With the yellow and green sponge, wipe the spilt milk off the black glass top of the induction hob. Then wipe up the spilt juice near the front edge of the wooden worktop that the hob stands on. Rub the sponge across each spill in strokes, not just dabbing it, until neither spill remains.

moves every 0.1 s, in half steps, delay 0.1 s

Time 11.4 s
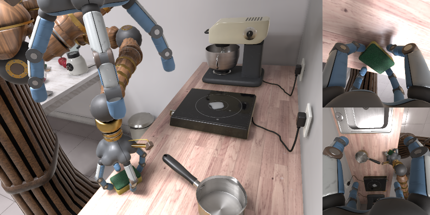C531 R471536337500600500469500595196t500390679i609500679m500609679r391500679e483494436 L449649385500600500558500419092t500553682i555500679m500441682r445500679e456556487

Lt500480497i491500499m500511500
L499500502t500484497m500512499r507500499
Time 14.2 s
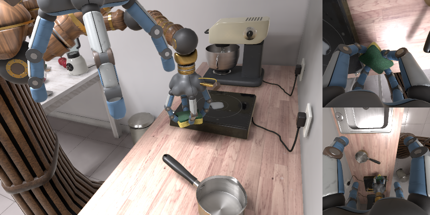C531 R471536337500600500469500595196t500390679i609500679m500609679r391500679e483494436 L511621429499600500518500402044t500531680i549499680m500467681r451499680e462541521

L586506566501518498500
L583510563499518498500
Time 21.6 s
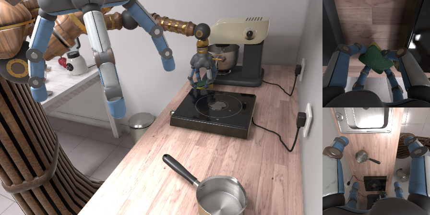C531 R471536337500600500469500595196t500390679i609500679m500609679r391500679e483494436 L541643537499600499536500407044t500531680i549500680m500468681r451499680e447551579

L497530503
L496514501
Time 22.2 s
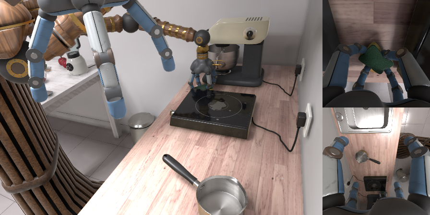C531 R471536337500600500469500595196t500390679i609500679m500609679r391500679e483494436 L541649537500600500537500407044t500531680i549500680m500468681r451499680e447555578

hold
L496506501
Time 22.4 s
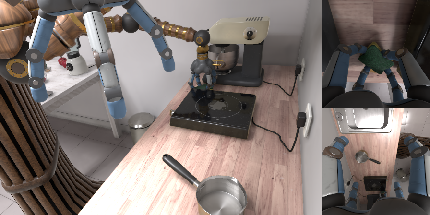C531 R471536337500600500469500595196t500390679i609500679m500609679r391500679e483494436 L541649537500600500537500407044t500531680i549500680m500468681r451499680e447555578

L495514503
L485512514
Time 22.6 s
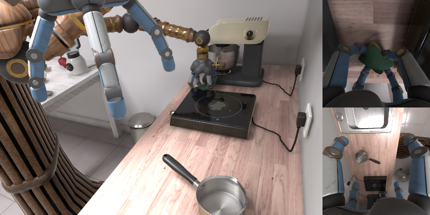C531 R471536337500600500469500595196t500390679i609500679m500609679r391500679e483494436 L541650537500600500537500407044t500531680i549500680m500468681r451499680e447555578

L468508529
R497498503 L448506553
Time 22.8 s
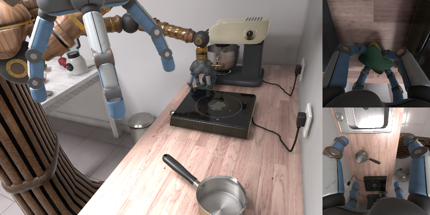C531 R471536337500600500469500595196t500390679i609500679m500609679r391500679e483494436 L539650538500600500537500407043t500531680i549500679m501468680r452500680e446556579

L432504572
L422504581
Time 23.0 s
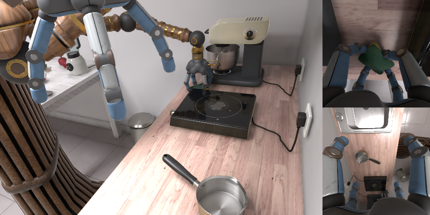C531 R471537337500600500469500595196t500390679i609500679m500609679r391500679e483494436 L534650544500600500537500407043t500531680i549500679m501468680r452500680e442555585

L423504574
L439504558
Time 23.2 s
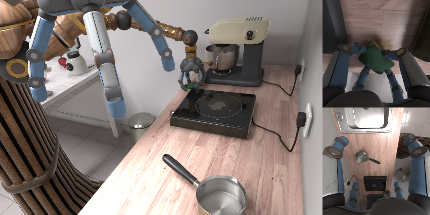C531 R471536337500600500469500595196t500390679i609500679m500609679r391500679e483494436 L526650553501600500537500407043t500531680i549500679m501468680r452500680e435554594

L460504536
L489504505
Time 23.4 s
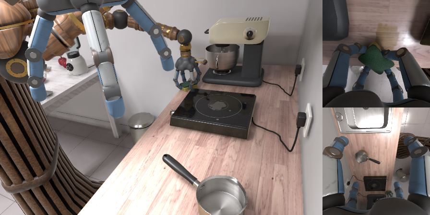C531 R471536338500600500469500595196t500390679i609500679m500609679r391500679e483494436 L520650558501600500537500407043t500531680i549500679m501468680r452500680e429553601

L515504479
L541504452
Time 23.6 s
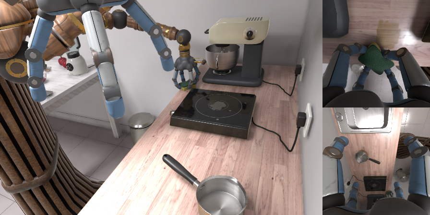C531 R471536337500600500469500595196t500390679i609500679m500609679r391500679e483494436 L520650558500600500537500407043t500531680i549499679m500468680r452499680e428553602

L561504432
L566504422
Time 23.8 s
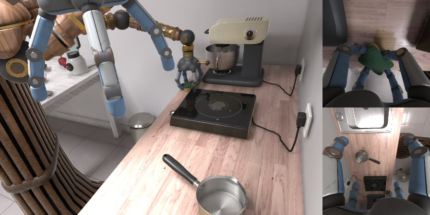C531 R471536338500600500469500595196t500390679i609500679m500609679r391500679e483494436 L525650552500600500537500407043t500531680i549499679m500468680r452499680e432553598

L563502425
L548502440
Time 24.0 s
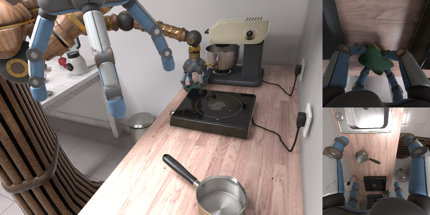C531 R471536337500600500469500595196t500390679i609500679m500609679r391500679e483494436 L533650545499600500537501407043t500531680i549499679m500468681r452498680e439554589

R496498501 L529502461
L500502494
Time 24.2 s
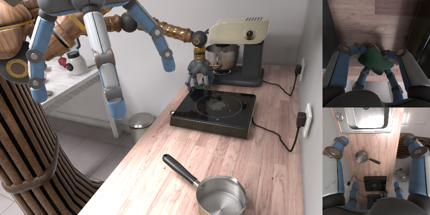C531 R471537337500600500469500595196t500390679i609500679m500609679r391500679e483494436 L538650539499600500537501407043t500531680i549499679m500468681r452498680e444555582

L475502521
L450502546
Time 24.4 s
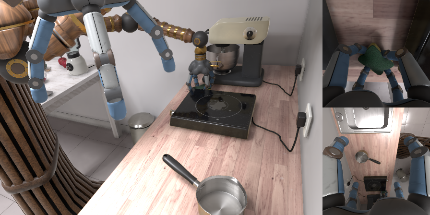C531 R471537337500600500469500595196t500390679i609500679m500609679r391500679e483494436 L537650539499600500537501407043t500531680i549500679m500468681r452499680e445555580

L432504564
L425504570
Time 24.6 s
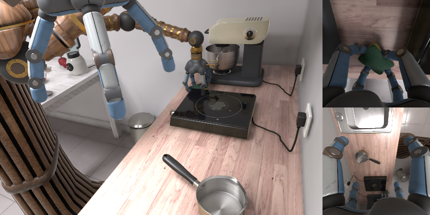C531 R471536337500600500469500595196t500390679i609500679m500609679r391500679e483494436 L532650544500600501537500407044t500531680i549500679m500468680r452500680e441554586

R496498501 L429504567
L444504552
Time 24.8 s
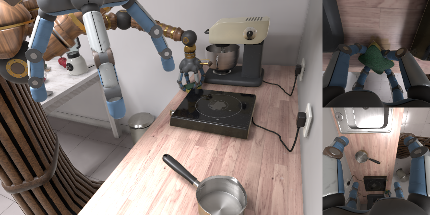C531 R471536337500600500469500595196t500390679i609500679m500609679r391500679e483494436 L524650551501600500537500407043t500531680i549500679m500468680r452500680e435553595

L461504533
L489504507
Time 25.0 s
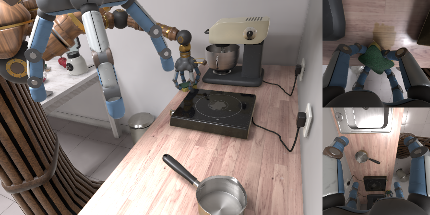C531 R471536337500600500469500595196t500390679i609500679m500609679r391500679e483494435 L519650556501600500537500407043t500531680i549500679m500468680r452500680e429552601

L514504482
L538504457
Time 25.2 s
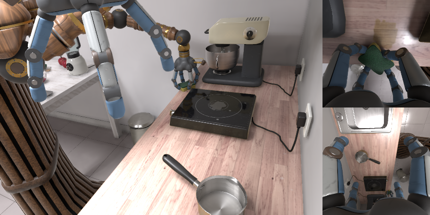C531 R471536337500600500469500595196t500390679i609500679m500609679r391500679e483494436 L519650556500600500537500407043t500531680i549499679m500468680r451499680e428552602

L556504438
L562502430
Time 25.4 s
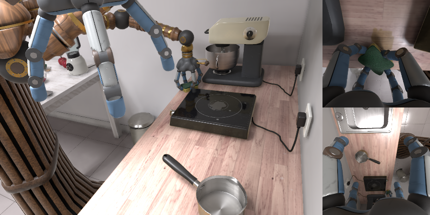C531 R471536338500600500469500595196t500390679i609500679m500609679r391500679e483494436 L524650551500600500537500407043t500531680i549499679m500468681r451499680e432553598

R498500499 L561502432
L546502446
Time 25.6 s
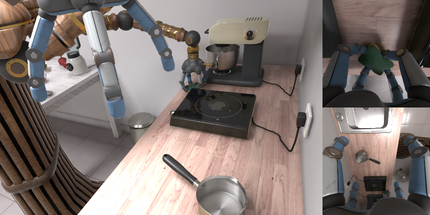C531 R471536337500600500469500595196t500390679i609500679m500609679r391500679e483494436 L531650544499600500537500407043t500531680i549499679m500468681r451499680e438554590

L526502466
L500504492
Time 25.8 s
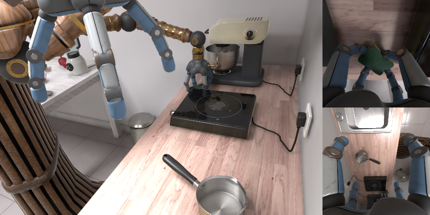C531 R471537337500600500469500595196t500390679i609500679m500609679r391500679e483494436 L536650539499600500537501407043t500531680i549499679m500468681r451499680e443554583

L476502517
L453502541
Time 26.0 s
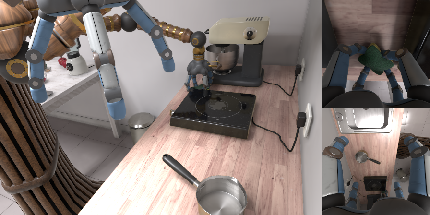C531 R471537337500600500469500595196t500390679i609500679m500609679r391500679e483494436 L535650539500600501537501407043t500531680i549499679m500468681r452499680e444554582

L436504556
L430504564
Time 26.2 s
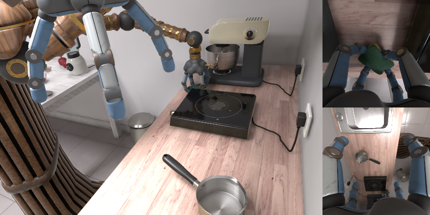C531 R471537337500600500469500595196t500390679i609500679m500609679r391500679e483494436 L530650544500600500537500407043t500531680i549500679m500468680r452500680e441554587

L432502564
L447502551
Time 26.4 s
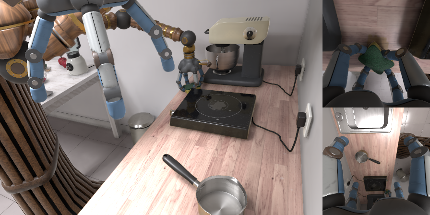C531 R471536337500600500469500595196t500390679i609500679m500609679r391500679e483494436 L523650550501600500537500407043t500531680i549500679m500468680r452500680e434553595

L466504534
L482504517
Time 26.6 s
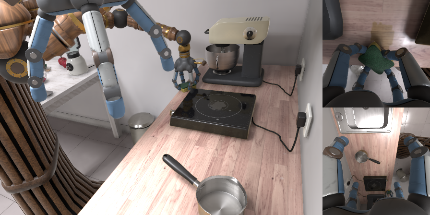C531 R471536338500600500469500595196t500390679i609500679m500609679r391500679e483494436 L518650555501600500537500407043t500531680i549500679m500468680r452500680e429552601

L491504506
L494504502
